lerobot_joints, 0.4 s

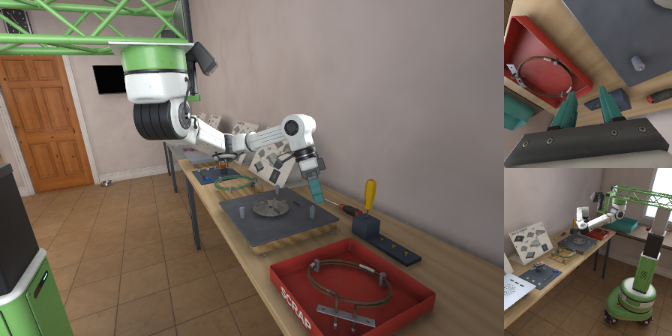R joints -55 65 82 117 -75 -87 -27, 728 -101 164, 12 -34 -93, 52 82 -23, 41. Torso joints 454. Base. Camera 281 -658 479, 37 88 -29, 91 -40 -5
{"j1.pos": -55.0, "j2.pos": 64.8, "j3.pos": 82.4, "j4.pos": 117.0, "j5.pos": -74.8, "j6.pos": -87.1, "j7.pos": -27.4, "grip.pos": 44, "t1.pos": 454.4, "forward.pos": 0.0, "left.pos": 0.0, "turn_left.pos": 0.0}

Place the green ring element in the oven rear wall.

{"j1.pos": -64.8, "j2.pos": 67.5, "j3.pos": 82.6, "j4.pos": 115.7, "j5.pos": -74.3, "j6.pos": -94.7, "j7.pos": -42.1, "grip.pos": 44, "t1.pos": 455.0, "forward.pos": 0.0, "left.pos": 0.0, "turn_left.pos": 0.0}
